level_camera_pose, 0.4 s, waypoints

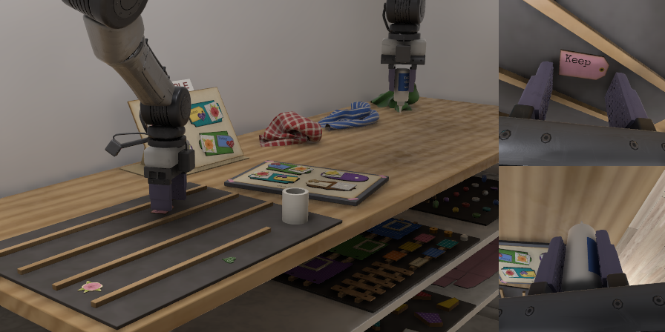R 341 256 1634, 0 100 0, 98 0 -22, 31. L -149 411 1290, 0 100 0, 29 0 96, 58. Base. Camera 441, 0 26 97, 100 0 0
R585564658500600500598500478031 L463603572500600500529500596058 B500500500

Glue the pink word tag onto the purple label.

R585564658500600500598500478028 L463606573
